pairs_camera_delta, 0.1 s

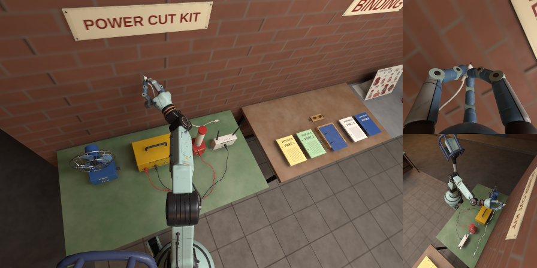R -234 -232 886, -58 -81 12, 80 -59 -9, 4, tips 0 -14 145, 2 2 141, -11 7 145. Base. Camera 1256, 17 -46 -87

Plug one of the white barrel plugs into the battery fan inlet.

position x=+32 y=-28 z=-35 rotation rx=+4.8 ry=-0.1 rz=+9.0 grip=+1 thumb thumb_x=-1 thumb_y=+23 thumb_z=-14 index index_x=-5 index_y=-4 index_z=-3 middle middle_x=+23 middle_y=-23 middle_z=-23 | base forward=+0 left=+0 turn_left=+0.0
